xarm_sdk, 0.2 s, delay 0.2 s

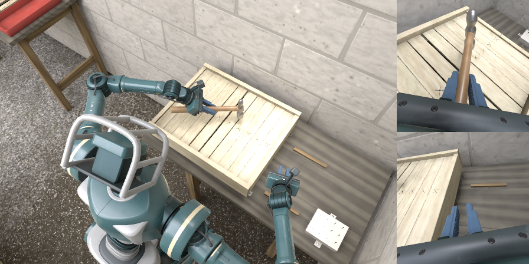R 471 -342 171, 78 24 -57, 28 -96 -3, 16. L 526 33 207, 43 -61 -67, -82 -57 -1, 20. Base. Camera -81 -406 1287, 38 34 -86, 60 -80 -5
right.set_servo_cartesian([470.5, -342.2, 170.9, -176.8, -54.9, 13.4])
right.set_gripper_position(120)
left.set_servo_cartesian([526.0, 33.4, 207.0, -179.0, -48.2, -55.8])
left.set_gripper_position(156)
base.move(0.0, 0.0, 0.0)

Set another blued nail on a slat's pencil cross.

right.set_servo_cartesian([447.0, -437.6, 145.4, -177.8, -51.4, 3.0])
left.set_servo_cartesian([525.8, 33.5, 208.5, -178.8, -48.8, -55.9])
left.set_gripper_position(0)
